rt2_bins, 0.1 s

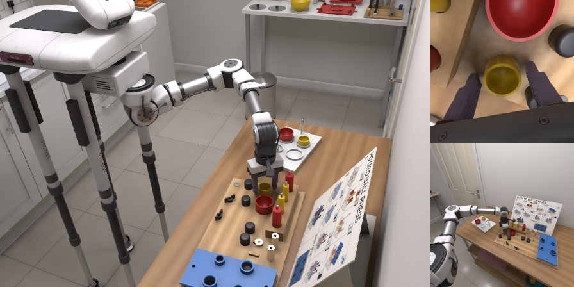R 718 -49 33, 0 0 -100, -77 -64 0, 58. Base. Camera 1005 -1051 967, -34 74 -58, 92 38 -6

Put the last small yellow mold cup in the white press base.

0 128 128 128 128 128 128 182 128 128 128
